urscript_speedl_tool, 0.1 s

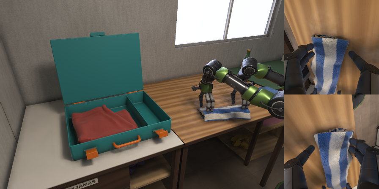R 566 571 965, 4 96 -27, 13 -27 -95, 90, tips 0 -54 146, 12 53 147, -12 53 147. L 360 570 937, 4 96 -27, -13 27 95, 89, tips 0 54 146, 12 -53 147, -12 -53 147. Base. Camera 620, 0 46 89, 100 1 0

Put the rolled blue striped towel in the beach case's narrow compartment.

speedl(in_tool([0.001, 0.028, -0.075, 0.31, -0.03, 0.00]), a=5) # right
rq_move(61) # right
set_thumb([0.000, 0.000, 0.000]) # right
set_index([0.000, 0.000, 0.000]) # right
set_middle([0.000, 0.000, 0.000]) # right
speedl(in_tool([-0.003, -0.025, -0.072, -0.30, -0.04, 0.01]), a=5) # left
rq_move(60) # left
set_thumb([0.000, 0.000, 0.000]) # left
set_index([0.000, -0.010, 0.000]) # left
set_middle([0.000, 0.000, 0.000]) # left
set_base([0.000, 0.000, 0.00])
